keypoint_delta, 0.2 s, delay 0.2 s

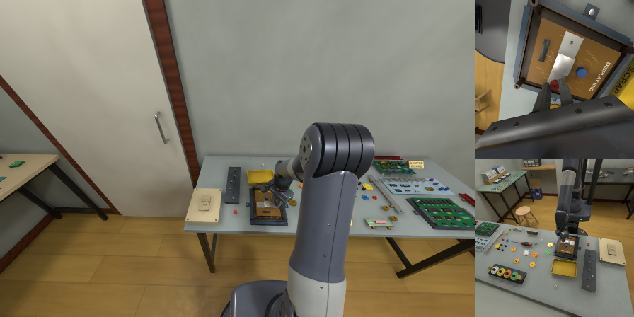R 187 652 449, 0 100 1, -59 -1 81, 19. Base. Camera 1505, 0 64 77, 100 0 0

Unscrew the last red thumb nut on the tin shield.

R501500501508501520491501478 B500500500
